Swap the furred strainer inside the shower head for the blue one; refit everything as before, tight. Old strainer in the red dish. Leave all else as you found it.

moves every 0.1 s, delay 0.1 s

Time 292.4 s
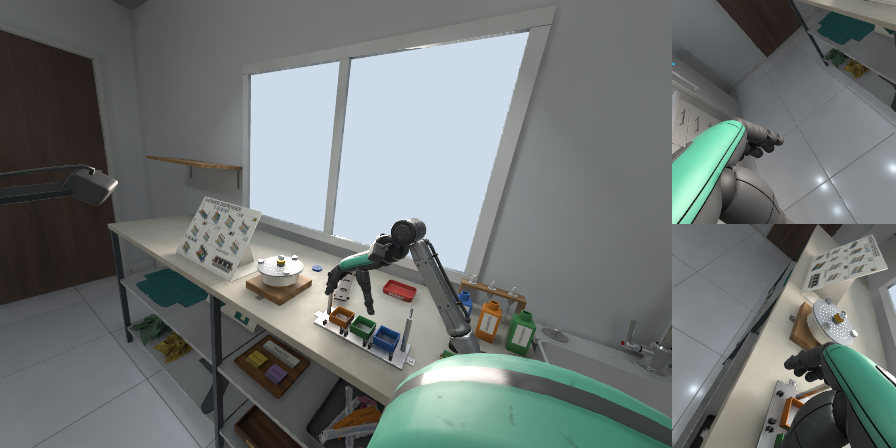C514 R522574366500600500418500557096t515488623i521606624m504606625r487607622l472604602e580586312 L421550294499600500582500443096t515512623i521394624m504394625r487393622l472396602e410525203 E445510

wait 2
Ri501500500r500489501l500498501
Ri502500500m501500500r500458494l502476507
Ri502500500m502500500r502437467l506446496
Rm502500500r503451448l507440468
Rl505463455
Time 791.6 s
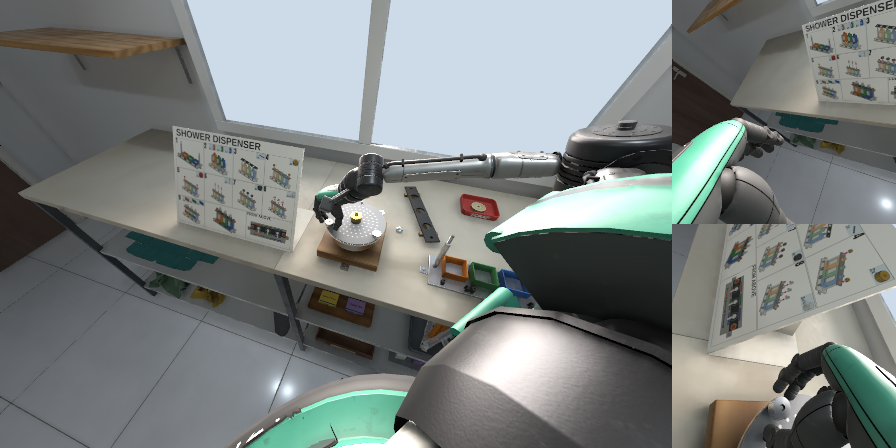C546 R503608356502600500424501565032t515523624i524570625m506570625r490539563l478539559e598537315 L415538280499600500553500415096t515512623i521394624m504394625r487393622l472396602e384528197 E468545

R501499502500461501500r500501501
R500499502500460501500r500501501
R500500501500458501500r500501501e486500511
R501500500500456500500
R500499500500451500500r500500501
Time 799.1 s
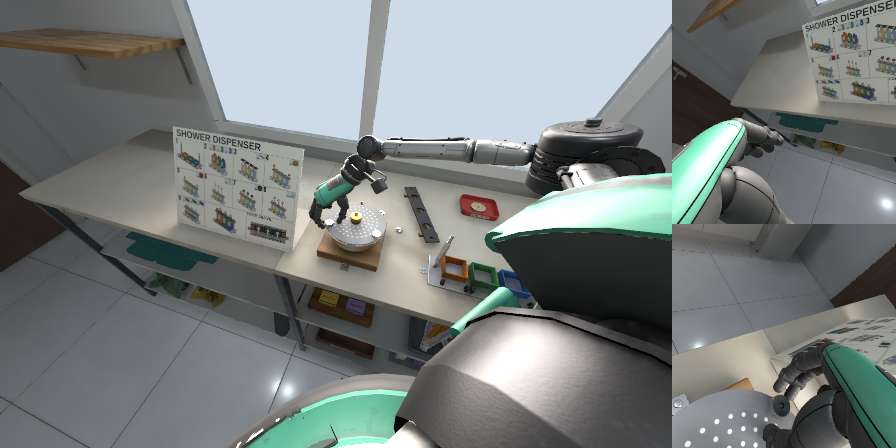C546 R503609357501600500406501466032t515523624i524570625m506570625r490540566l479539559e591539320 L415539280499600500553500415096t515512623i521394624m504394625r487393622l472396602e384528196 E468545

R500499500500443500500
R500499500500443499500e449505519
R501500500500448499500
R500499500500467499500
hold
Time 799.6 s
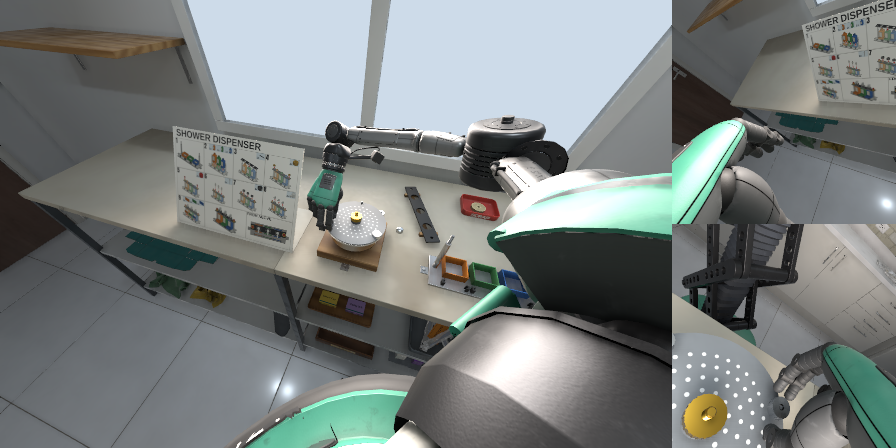C546 R503608357499600500471500404032t515523624i524570625m506570625r490540566l479539559e570542329 L415539280499600500553500415096t515512623i521394624m504394625r487393622l472396602e384528196 E468545

hold
R501500500500500499500
hold
hold
Rt500499500
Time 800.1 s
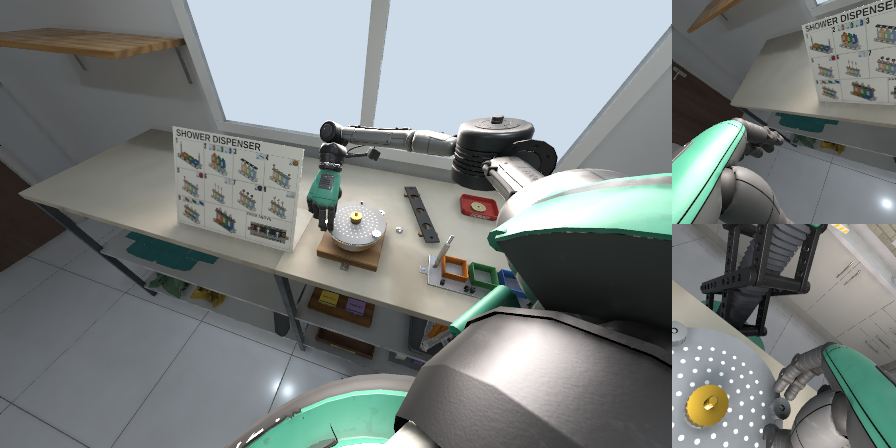C546 R503608357500600500476500403032t515523624i524570625m506570625r490540566l479539559e566542330 L415539280499600500553500415096t515512623i521394624m504394625r487393622l472396602e384528196 E468545

Rt500504500i500496500m500495500
hold
Ri500496500m500495500
Rt500503500i500496500m500495500
Rt500503500i500496500m500495500
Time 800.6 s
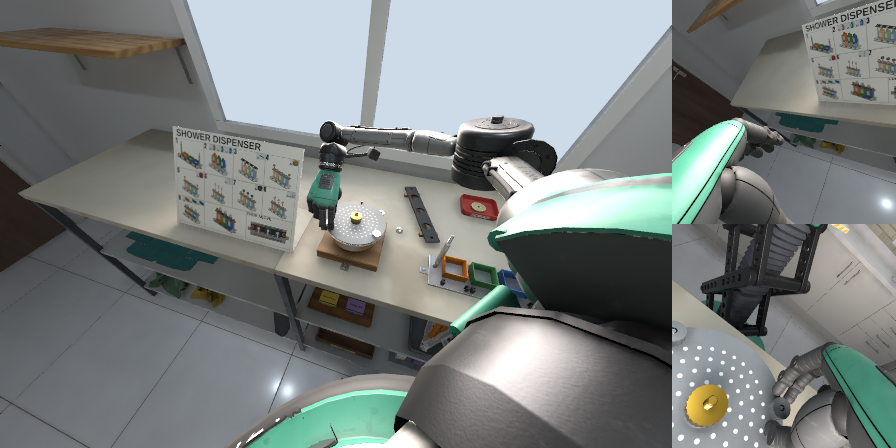C546 R503608357500600500476500403024t515527624i524566625m506565625r490540566l479539559e566542330 L415539280499600500553500415096t515512623i521394624m504394625r487393622l472396602e384528196 E468545

Rt500503500i500496500m500501500
Rt500504500i500496500
Ri500496500
Rt500504500i500501500
Rt500504500i500501500
Rt499500500i500498500m500499500
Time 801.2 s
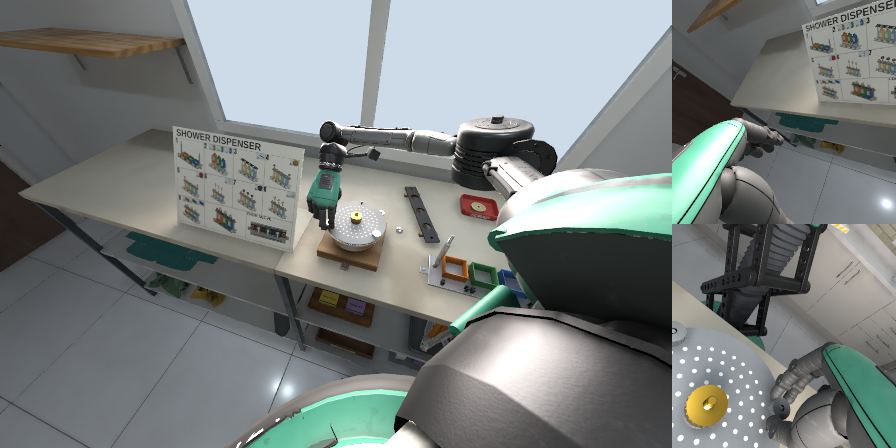C546 R503608357500600500475500403017t515532624i524563626m506566625r490540566l479539559e566542330 L415539280499600500553500415096t515512623i521394624m504394625r487393622l472396602e384528196 E468545

Rt500505498i499493498m500496498r500501499l500500499
Rt501508497i499492498m500494498r500500497l500500497
Rt501510497i499493498
R500500500500505500500t501512496i499493497m500494498r500500497l501500497
R500500500500513500500t501513496i498492498r500500497
R500500500501527500500t501513496i498492498m499493498l501501498e523498495
R500500500501541501500t502514496r500500497l500500498
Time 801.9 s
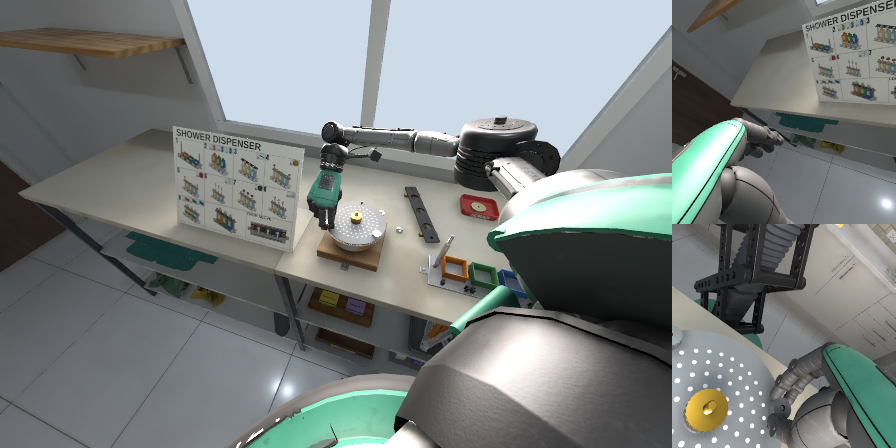C546 R503608357501600500468500405013t515534624i524560625m507564625r490540562l479540556e568542330 L415539280499600500553500415096t515512623i521394624m504394625r487393622l472396602e384528196 E468545

R500500500501551501500t502515495i499491497m499493497l500500498
R499500501500554501500t502517494i498490496m500492496r500501497l500500498e544493482
R499500502500555501500t502518493i498489496m500491496l500501498
R499500502501555501500
R499500502501552501500r500501499l500501499
